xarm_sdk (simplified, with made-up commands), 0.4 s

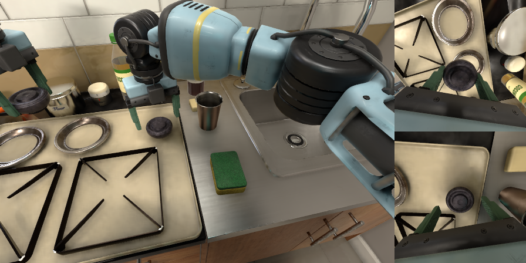R 612 6 901, 0 -1 -100, 27 -96 1, 96. L 620 264 994, 1 -1 -100, 86 -50 1, 70. Base. Head -12 45. Camera 219 -17 1231, 69 -15 -71, -21 -98 0
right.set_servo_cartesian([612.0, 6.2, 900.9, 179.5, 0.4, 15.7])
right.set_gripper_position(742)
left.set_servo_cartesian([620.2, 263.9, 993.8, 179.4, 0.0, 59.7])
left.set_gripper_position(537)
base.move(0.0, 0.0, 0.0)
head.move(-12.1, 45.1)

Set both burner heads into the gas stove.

right.set_servo_cartesian([612.3, 6.6, 871.0, 179.5, 0.4, 15.7])
left.set_servo_cartesian([620.1, 263.7, 994.5, 179.4, 0.0, 59.7])
left.set_gripper_position(427)
base.move(0.2, -0.1, 0.0)
head.move(-12.0, 45.0)
